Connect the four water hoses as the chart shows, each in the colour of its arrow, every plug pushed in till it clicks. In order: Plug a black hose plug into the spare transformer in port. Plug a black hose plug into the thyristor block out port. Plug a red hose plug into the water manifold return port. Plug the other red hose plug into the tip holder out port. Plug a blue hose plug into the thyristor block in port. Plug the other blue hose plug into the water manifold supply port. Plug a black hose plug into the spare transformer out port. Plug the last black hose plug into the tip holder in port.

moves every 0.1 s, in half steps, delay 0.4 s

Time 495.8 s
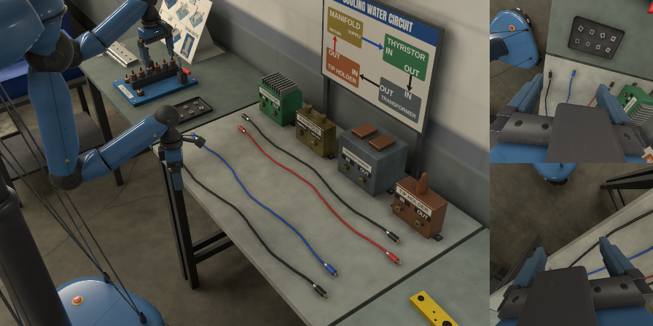C539 R432777578501600501489499599094e362735540 L410731690501600500580499560094e346698648

hold
B501497498
B504491493
B508481487
B512472481
B515463475
B518456470
B520449466
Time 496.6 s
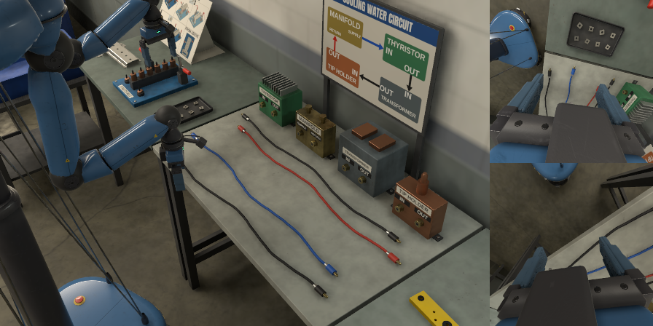C539 R435776575502600501491499600094e366735539 L415730688502600499581499559094e353698647

B522445462
B523441460
L499498497 B523439458
R501500498 B523439458
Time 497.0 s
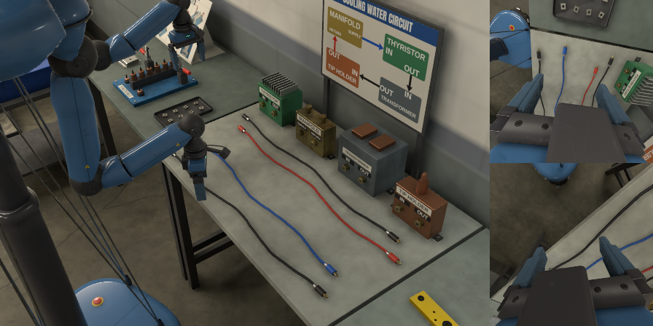C539 R458777559501600501500499600094e384735530 L448731674501600499586499551094e380698639

B524440458
B523442460
B521446463
B519452467
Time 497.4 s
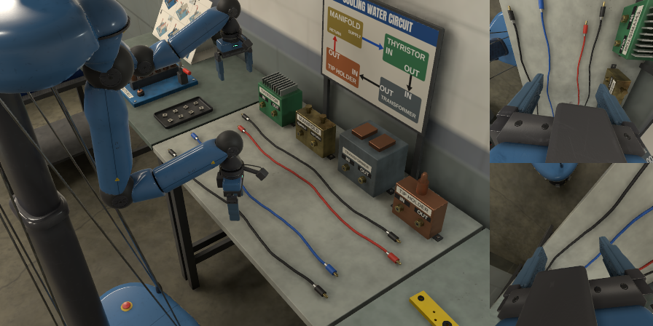C539 R484777534501600501513499599094e408735514 L490731649501600499592499540094e418698623

B517458471
B514466476
B511474482
B507483488
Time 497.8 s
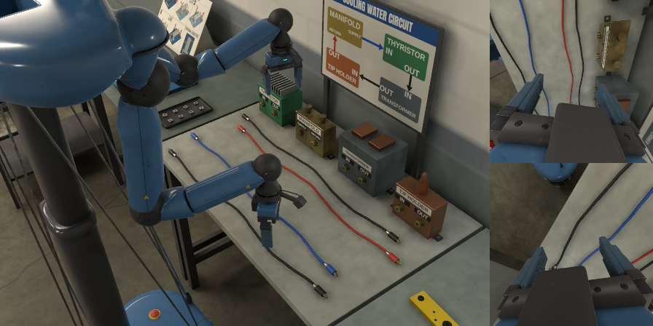C539 R506777509501600501524499597094e428735498 L525731622501600499596499529094e450698605

B503492494
hold
hold
hold
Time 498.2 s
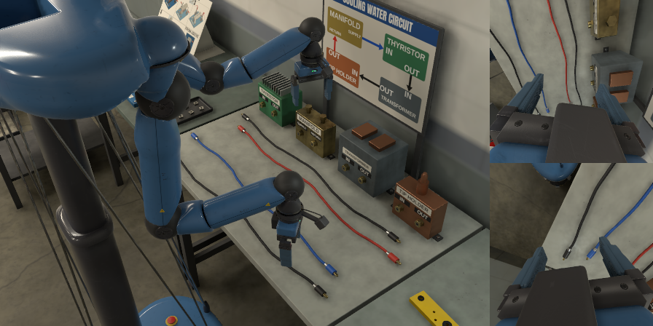C539 R516777495501600501530499595094e437735489 L541731606501600499597499523094e465698594

hold
hold
E501500
E514502
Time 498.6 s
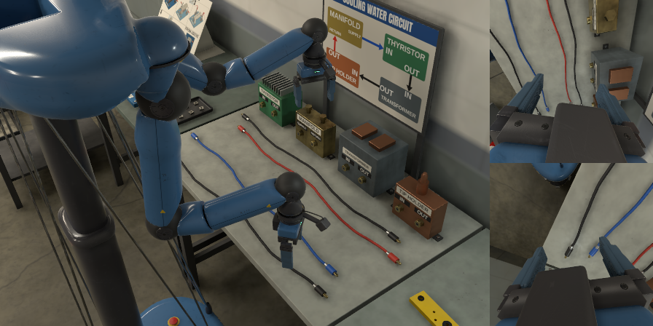C539 R515777495501600501530499595094e437735489 L541731607501600499597499523094e466698594

E541506
E571510
E589512
E587512
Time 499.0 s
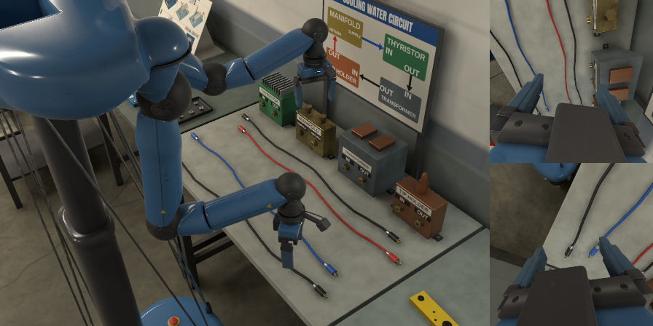C539 R516777494501600501530499595094e437735489 L542731606501600499597499523094e466698594

E562508
hold
hold
hold
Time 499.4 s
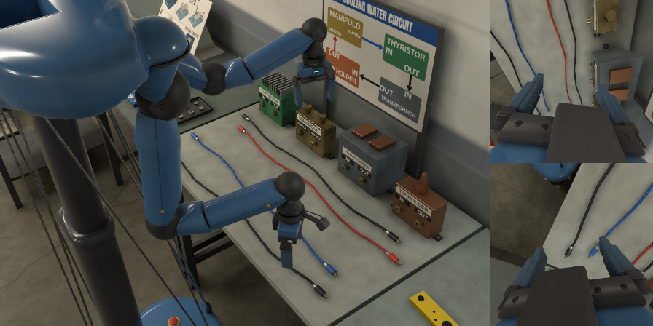C539 R515777495501600501530499595094e437735489 L541731607501600499597499523094e466698594

hold
hold
hold
R510492504502508497460 L496502507502500497460
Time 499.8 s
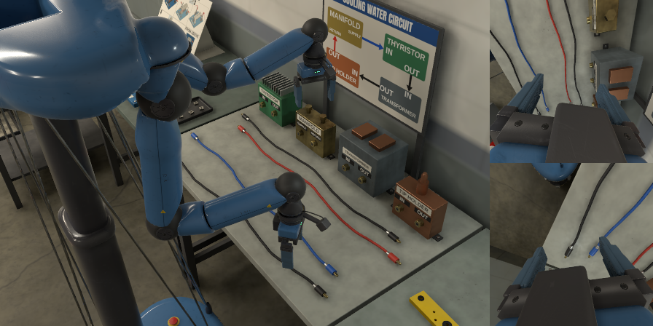C539 R516777495501600501530499595094e437735489 L541731606501600499597499523094e466698594

R519486507502520494460 L491504518503498492460
R524482511504532490460 L486506529504498486460
R526480514505540489500 L482508536507496481460
R531478518509550486460 L475510543511494476469
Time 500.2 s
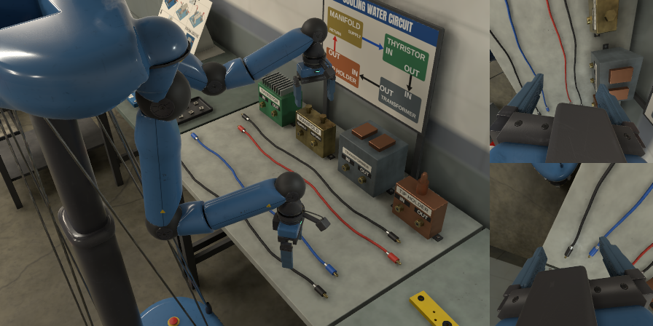C539 R516776495502600501533498595094e437735489 L541731607502600500597498523094e465699594

R536476518513558487469 L471512553512494477500
R538476519516562494500 L467514555510494488500
R539478520516564501500 L466514554508492498500
R542480520517564503500 L466514554508492503500
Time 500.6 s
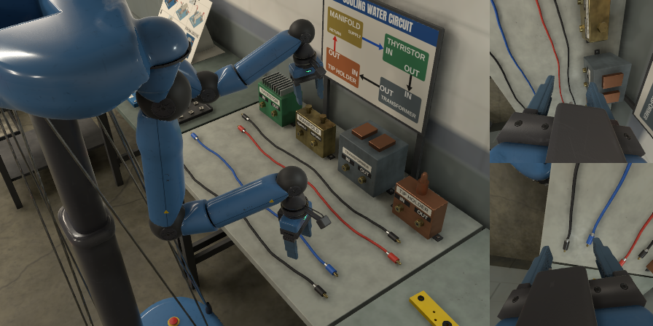C539 R523772498511599503559491580058e439736489 L537733615516599505595483525044e456708595

R542480520518564502500 L466516554508492503500
R541482521518564502500 L464516553506492502500
R540482523518564505500 L461514554505492503500
R540482523519564503500 L461512554507494504500
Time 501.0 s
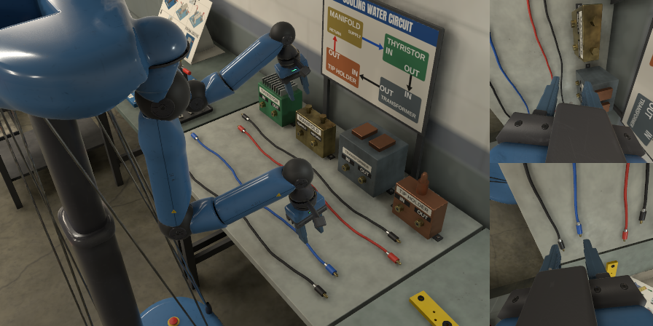C539 R531767502516598508590482541042e447736489 L529736627521597513593476529042e449715598

R541484521518564502500 L462512552507494504500
R542486520517564503500 L464514553506492506500
R542486520516564505500 L464514553505492508500
R542488520515564507500 L464516553505492508500
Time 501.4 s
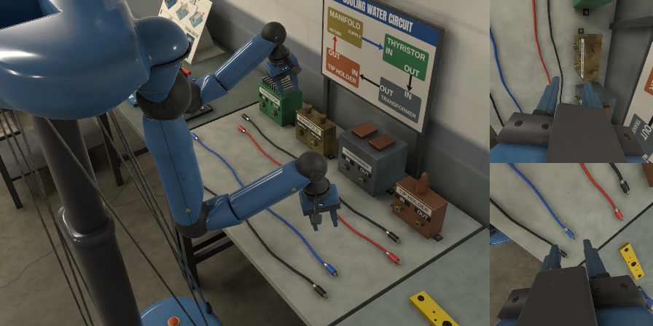C539 R541763507519597513598482490042e456736490 L521739639518597519592477533042e444718601

R542490520515564507500 L461516554504492509500
R543488518512564507500 L461514554504492509500
R543488518507566507500 L462512552504494509500
R542490520506566506500 L461512551502494511500
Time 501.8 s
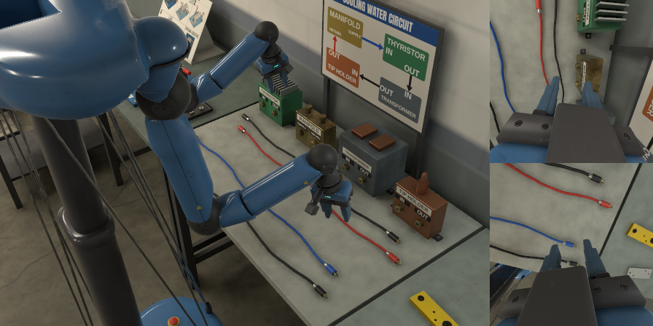C539 R550760512523596514581490443042e464735492 L513742651512597523590480538042e441719605

R541492517504566505500 L461512554502492511500
R541492517503566502500 L462514552502494511500
R543492518503566499500 L462514552501494510500
R544494516501566498500 L462512552501494510500
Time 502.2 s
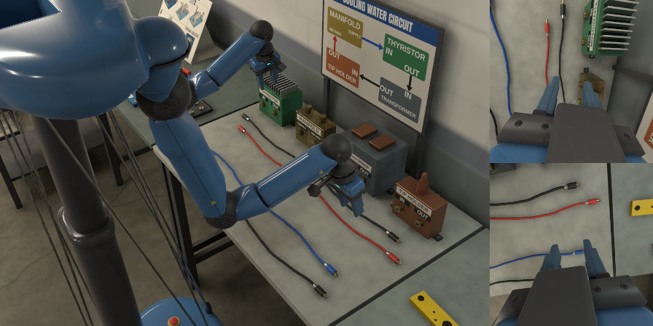C539 R560758516524597509543498410042e474733495 L504746663503597526590486542042e439718609

R543494515500566496500 L461512551500494512500
R543494515499566494500 L461514551501494510500
R541494517497566493500 L462514552502492508500
R541494517497566493500 L462512552502494508500
